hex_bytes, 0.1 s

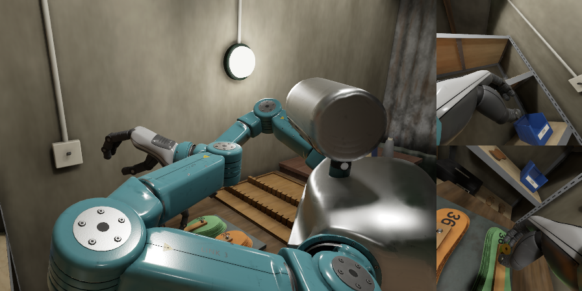R -135 541 827, 1 100 0, -95 1 -33, 28, tips 15 26 124, 24 69 125, 6 69 125. L -201 221 586, -79 55 27, 58 81 4, 31, tips 15 -24 124, 24 -70 125, 6 -70 125. Base. Camera 614, 0 30 95, 100 0 0

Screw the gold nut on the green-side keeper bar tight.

8018047FE8038006CBB50800800800800800800800800800800800800800800800AB5800800800800800800800800800800800800
